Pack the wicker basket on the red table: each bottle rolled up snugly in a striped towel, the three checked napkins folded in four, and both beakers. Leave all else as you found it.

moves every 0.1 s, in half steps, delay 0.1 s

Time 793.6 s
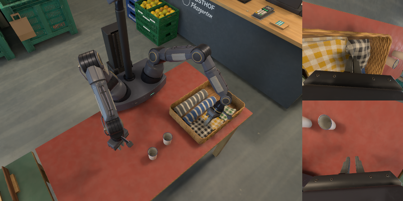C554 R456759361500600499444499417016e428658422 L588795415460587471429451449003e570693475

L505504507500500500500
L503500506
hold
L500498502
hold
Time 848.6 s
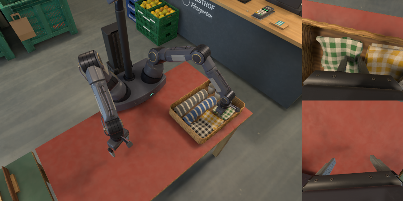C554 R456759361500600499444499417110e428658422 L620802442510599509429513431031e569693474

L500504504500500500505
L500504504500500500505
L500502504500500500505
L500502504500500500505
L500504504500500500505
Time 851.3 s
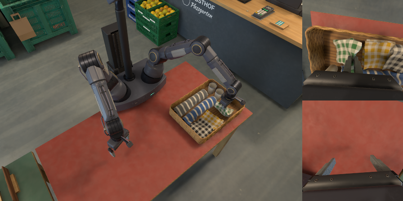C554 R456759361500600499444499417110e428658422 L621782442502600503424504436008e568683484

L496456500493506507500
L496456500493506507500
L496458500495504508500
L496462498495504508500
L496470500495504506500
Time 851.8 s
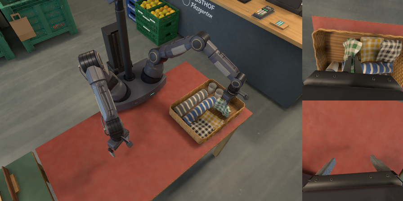C554 R456759361500600499444499417110e428658422 L620771441495600498420495440008e568680489

L498480502496502504500
L498486502498502502500
hold
L498496500
hold
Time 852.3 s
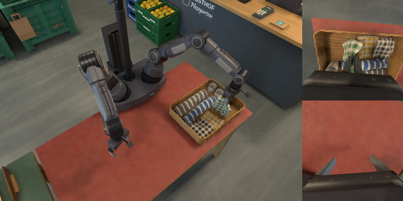C554 R456759361500600499444499417110e428658422 L620767441493600495419491441008e568679490

hold
hold
hold
hold
hold
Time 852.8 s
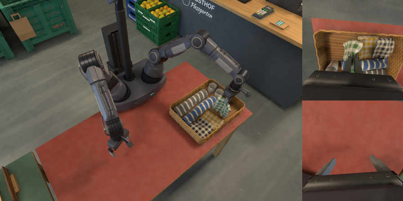C554 R456759361500600499444499417110e428658422 L620767441493600495419491441008e568679490

hold
hold
hold
hold
hold
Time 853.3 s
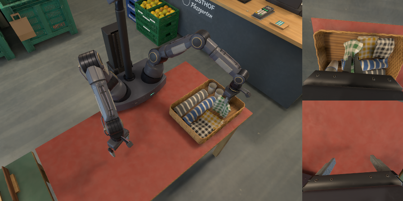C554 R456759361500600499444499417110e428658422 L620767441493600495419491441008e568679490

hold
hold
hold
hold
hold
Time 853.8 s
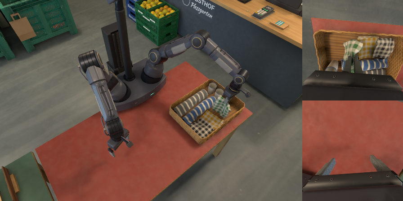C554 R456759361500600499444499417110e428658422 L620767441493600495419491441008e568679490

hold
hold
hold
hold
hold
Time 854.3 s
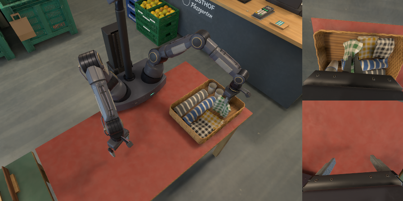C554 R456759361500600499444499417110e428658422 L620767441493600495419491441008e568679490

hold
hold
hold
L494496497498500502500
L489492493498500504500
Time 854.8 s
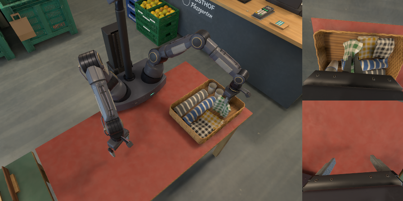C554 R456759361500600499444499417110e428658422 L619766441492600495419491441008e568679490

L479488488495500508500
L470484481493500509505
L468482478491500509500
L465482474491500511505
L465484474490500513500
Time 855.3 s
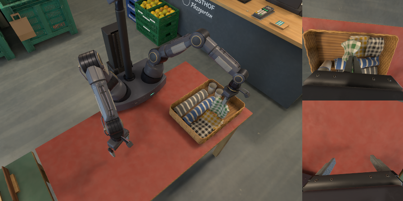C554 R456759361500600499444499417110e428658422 L612763435484598488421480442003e567678491

L463486474490500513505
L462490476490500513500
L462494476490500513500
L468500480490500513500
L477504487493500511500
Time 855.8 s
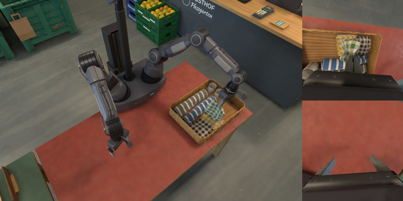C554 R456759361500600499444499417110e428658422 L603761428473594481424467444003e567678492

L491510495493500509500
L504518504493500507500
L513522512495500506500
L517522514498500504500
L520522516498500504500
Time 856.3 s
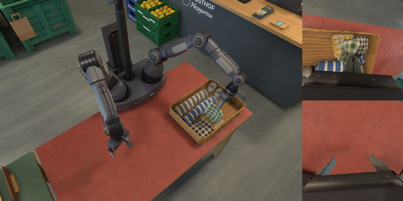C554 R456759361500600499444499417110e428658422 L604766429466591476427458446003e571682493

L520524518
L520524518
L520524518
L520524516
L520522516
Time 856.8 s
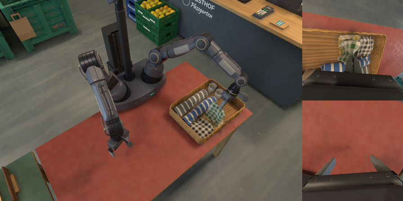C554 R456759361500600499444499417110e428658422 L610773433465590475427457447003e575687493

L522522519
L520522518
L522522519500500498500
L522522517
L522520519502500496500
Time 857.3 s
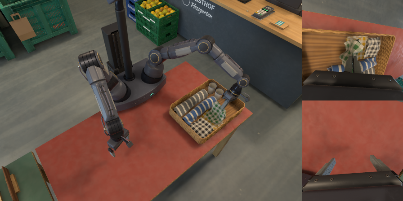C554 R456759361500600499444499417110e428658422 L616779437466591475427458447003e578691494

L522520519502500496500
L522520519502500496500
L524522519503500494500
L524522519503500494500
L522522519503500494500
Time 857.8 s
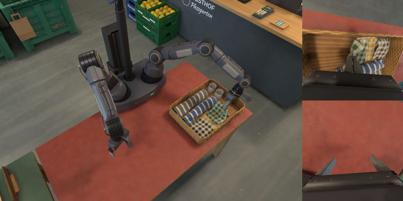C554 R456759361500600499444499417110e428658422 L623786443469593478425462446003e582697494

L522524519505500494500
L520524518505500494500
L520524518505500492500
L520524518505500492500
L520526516505500491500
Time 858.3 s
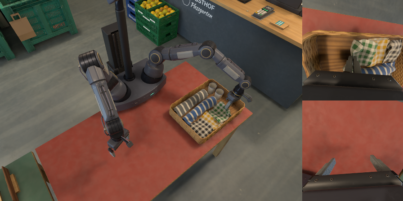C554 R456759361500600499444499417110e428658422 L629793447475595482423469444003e584701493

L522524517507500491500
L519520514507500491500
L515518514505500492500
L511512511505500492500
L507508507
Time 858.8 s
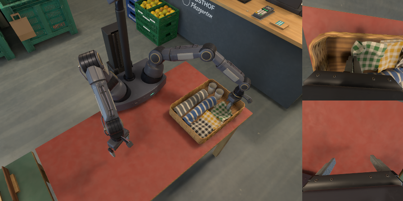C554 R456759361500600499444499417110e428658422 L635799451482598487421478443003e584704492

L502504502
hold
hold
hold
L498500502500500500511
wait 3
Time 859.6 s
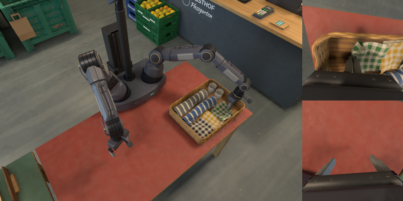C554 R456759361500600499444499417110e428658422 L635799451482598488421478443007e584705492

hold
hold
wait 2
L504496504502500496500
L509496507503500494500
L513496512505500491500
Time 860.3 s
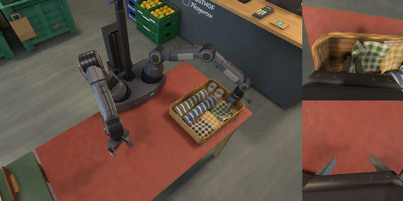C554 R456759361500600499444499417110e428658422 L636799452484598489420480443014e584705491

L518496516507498489500
L518494516507498489500
L519494514508500487500
L517490514507500489500
L513484512507500491500
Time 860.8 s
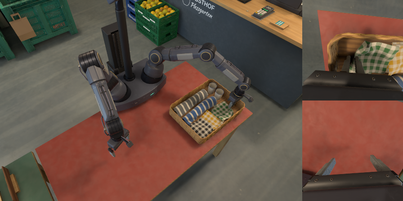C554 R456759361500600499444499417110e428658422 L641798455494600495419493441014e583702490

L507476509507500493500
L500468502505500494500
L496464500
L494464499502500498500
L485470492502500498500
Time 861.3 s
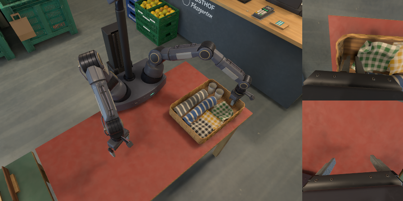C554 R456759361500600499444499417110e428658422 L642792456499600499419499441014e580698489

L474474481
L462480476
L457482473
L457486471
L459486471
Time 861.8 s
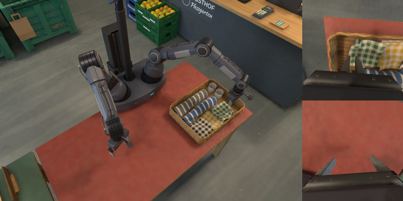C554 R456759361500600499444499417110e428658422 L634785450500600500419500441014e574689487

L464488476
L476490485
L487494494
hold
hold
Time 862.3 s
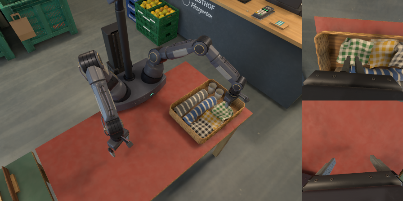C554 R456759361500600499444499417110e428658422 L627783446500600500419500441014e571686486

L498500500500496500540
L498502500500490500540
L496502500500480500540
L496504502500472500540
L496506502500468498540
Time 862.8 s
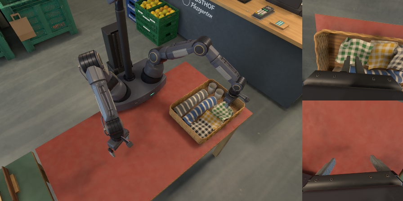C554 R456759361500600499444499417110e428658422 L627784445500600500427500432028e571687484

L496506500498468498527
L494506499498466500500
L496506500500466500500
L496506500500466500500
L496506500500466500500
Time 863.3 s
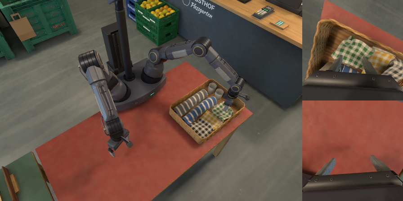C554 R456759361500600499444499417110e428658422 L626786445501600500451500413062e570687482

L494506499500466500500
L494506499500466500500
L494506499498466500500
L494506499498466500500
L496506500500466500500
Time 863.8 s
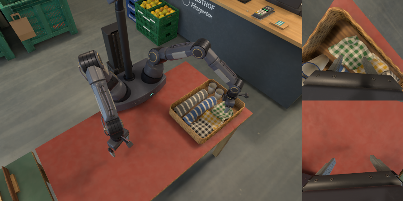C554 R456759361500600499444499417110e428658422 L625788445501600500479500402062e569687480

L496506500500466500500
L496506502500466500500
L494506499500466500500
L494506499500466500500
L494506499500466500500
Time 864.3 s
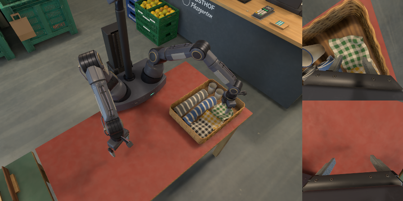C554 R456759361500600499444499417110e428658422 L624790444500600500516500401062e567688476

L496506502500468500500
L496506500498470500500
L496510500498476500500
L498514502500480500500
L498516502500486500500
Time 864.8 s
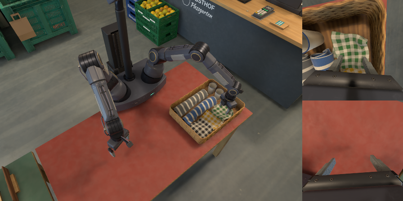C554 R456759361500600499444499417110e428658422 L623793444500600500542500409062e566690474

L498518500500492500500
L498520502500494500500
L500520502500494500500e501516488
L500518502500496500500e501516488
L500516500500496500500
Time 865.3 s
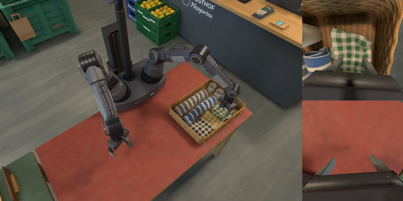C554 R456759361500600499444499417110e428658422 L623798444500600500549500413062e567692472

L500512502
L500506502500498498500
L498502502
hold
hold
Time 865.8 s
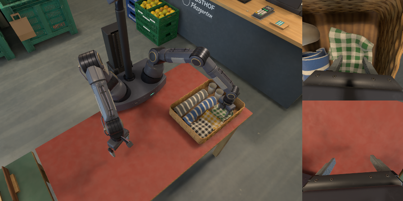C554 R456759361500600499444499417110e428658422 L623801444501600500551500414062e567694471

hold
L500500502
L502500504498500502500
L505500507498502502500
L509500509500506500500
L509500509500508500500
L507498509500508500500
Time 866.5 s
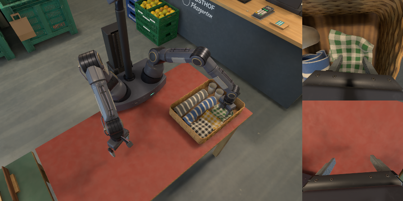C554 R456759361500600499444499417110e428658422 L625802445500600500549500413062e569695472

L507498511500508500500
L507498511500508500500
L505498507500506500500
L504498504500504500500
hold
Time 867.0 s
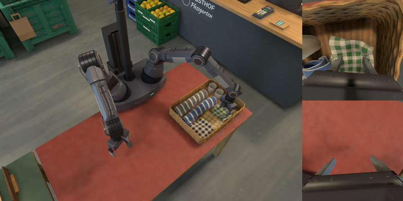C554 R456759361500600499444499417110e428658422 L627802447500600500543500410062e570696474

hold
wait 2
L500500502
L500502502
hold
hold
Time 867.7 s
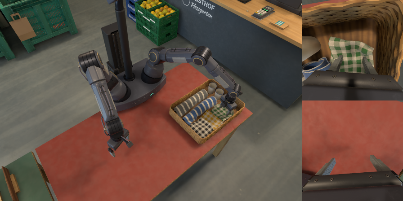C554 R456759361500600499444499417110e428658422 L627802447500600500542500409062e570696474

hold
L500500502500502500500
L502500504
L503500506500504500500
L507500509500508500500
L509500511500510500500
L509500511500510498500
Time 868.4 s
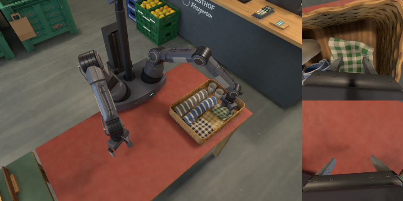C554 R456759361500600499444499417110e428658422 L628802448500600500539500408062e571696475

L507500509500508498500
L505500509500506500500
hold
hold
hold
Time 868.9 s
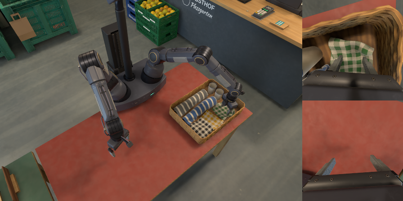C554 R456759361500600499444499417110e428658422 L630802450500600500533500405062e572697476

hold
L500494502500502500490
L500486502500502500490
L500474502500504500490
L500466502500504500500
L500460502500506500494
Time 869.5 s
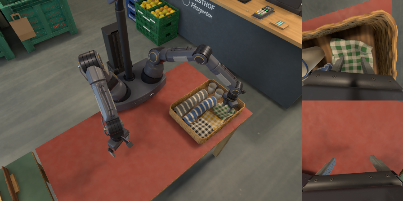C554 R456759361500600499444499417110e428658422 L630799450500600500531500405052e572695477

L502460502500508500500
L502464502500512500500
L502474500498518500500
L502484502498526502500
L506492505498532502500
